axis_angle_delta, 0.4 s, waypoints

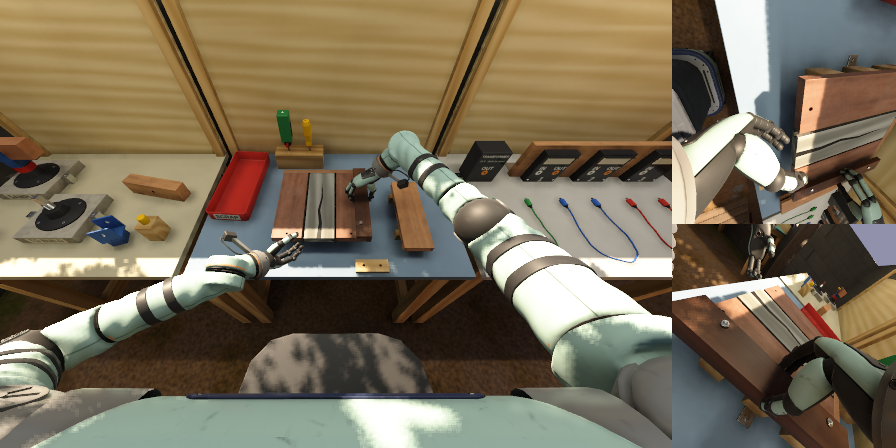R 574 -79 917, -1 0 -100, 0 100 0, 39, tips 13 10 105, 17 61 105, 4 62 105. L 403 106 934, 71 -70 0, 0 0 100, 43, tips 13 -12 104, 18 -68 105, 3 -68 105. Base. Head 0 52. Camera 90 -1 1456, 58 0 -81, 0 -100 0

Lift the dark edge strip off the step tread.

right position: -0.1 0.2 -1.1; rotation: 0.24 0.20 -0.95 0.1; gripper: 2.4; thumb: 0.3 3.5 -0.9; index: 0.0 -2.2 -0.7; middle: 0.0 -1.0 -0.3
left position: 0.4 -2.2 -5.0; rotation: 0.74 0.54 -0.41 0.2; gripper: 4.3; thumb: 0.0 0.0 0.0; index: 0.0 0.0 0.0; middle: 0.1 0.0 0.0
base: 0.0 0.0 0.0
head: 0.1 -0.1
